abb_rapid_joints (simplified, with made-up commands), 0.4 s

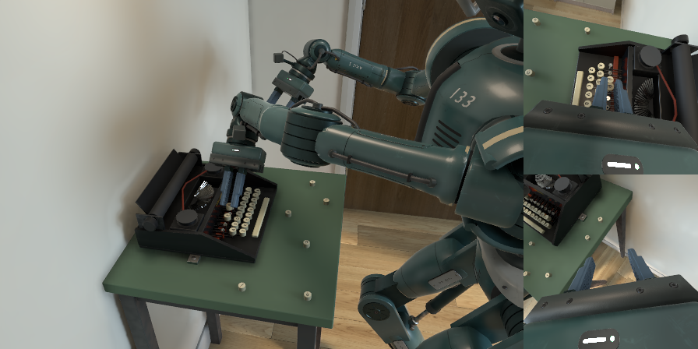R joints 15 54 -1 107 -101 75 -27, 492 -318 902, 49 48 -73, 71 -71 1, 60. L joints 90 -17 -115 45 -97 110 144, 518 26 875, 6 70 -72, 100 -8 0, 13. Torso joints 337. Base. Camera 282 700 1444, 19 -79 -58, -98 -22 -3
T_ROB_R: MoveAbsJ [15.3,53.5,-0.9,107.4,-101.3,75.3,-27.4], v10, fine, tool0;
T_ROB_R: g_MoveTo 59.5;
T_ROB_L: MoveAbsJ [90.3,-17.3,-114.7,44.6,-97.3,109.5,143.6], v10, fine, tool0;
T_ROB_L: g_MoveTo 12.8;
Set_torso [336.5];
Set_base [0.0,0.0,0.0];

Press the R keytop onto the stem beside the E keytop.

T_ROB_L: MoveAbsJ [89.2,-17.7,-115.2,43.5,-97.7,108.8,143.4], v30, fine, tool0;
T_ROB_L: g_MoveTo 0.0;
Set_base [0.1,-0.2,0.0];
